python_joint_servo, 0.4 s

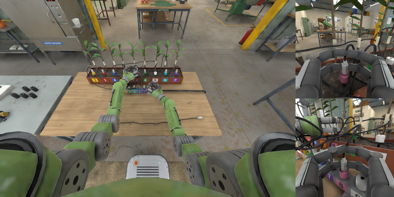R joints -5 7 15 59 117 -37 -9, 692 -12 889, 81 58 3, 58 -81 -1, 0, tips 23 -3 130, 18 7 134, -18 9 130, -18 -13 132. L joints 2 32 4 50 108 -30 -3, 824 117 960, 92 -39 2, -39 -92 1, 0, tips 17 8 128, 18 -5 128, -18 -11 127, -18 12 128. Torso joints 682. Base. Head 0 55. Camera 96 0 1519, 58 0 -82, 0 -100 0
right.servo_j([-0.094, 0.121, 0.266, 1.036, 2.039, -0.647, -0.150])
right.gripper.move(0.000)
right.move_thumb(0.023, -0.003, 0.130)
right.move_index(0.018, 0.007, 0.134)
right.move_middle(-0.018, 0.009, 0.130)
right.move_ring(-0.018, -0.013, 0.132)
left.servo_j([0.035, 0.550, 0.072, 0.881, 1.877, -0.516, -0.048])
left.gripper.move(0.000)
left.move_thumb(0.017, 0.008, 0.128)
left.move_index(0.018, -0.005, 0.128)
left.move_middle(-0.018, -0.011, 0.127)
left.move_ring(-0.018, 0.012, 0.128)
torso.move(0.682)
base.move(0.000, 0.000, 0.000)
head.move(0.001, 0.958)

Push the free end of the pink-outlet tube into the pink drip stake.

right.servo_j([-0.091, 0.129, 0.246, 1.016, 2.049, -0.653, -0.167])
right.move_thumb(0.018, 0.022, 0.105)
right.move_index(0.018, -0.033, 0.088)
right.move_middle(-0.018, -0.027, 0.095)
right.move_ring(-0.018, 0.027, 0.092)
left.servo_j([0.035, 0.584, 0.016, 0.846, 1.962, -0.526, -0.140])
left.move_thumb(0.018, -0.014, 0.110)
left.move_index(0.018, 0.028, 0.096)
left.move_middle(-0.018, 0.021, 0.100)
left.move_ring(-0.018, -0.021, 0.100)
torso.move(0.680)
